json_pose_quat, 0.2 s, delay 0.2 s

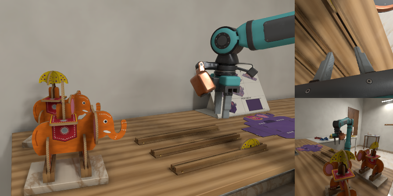R 468 103 154, 0 1 -100, -89 46 1, 44. Camera 19 754 348, 77 -60 -20, -61 -79 2
{"arm": {"position": [0.468, 0.103, 0.154], "rotation": [0.002, -0.518, 0.855, 0.005], "gripper": 0.044}}

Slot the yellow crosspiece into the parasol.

{"arm": {"position": [0.434, 0.010, 0.084], "rotation": [0.000, -0.639, 0.770, 0.002]}}
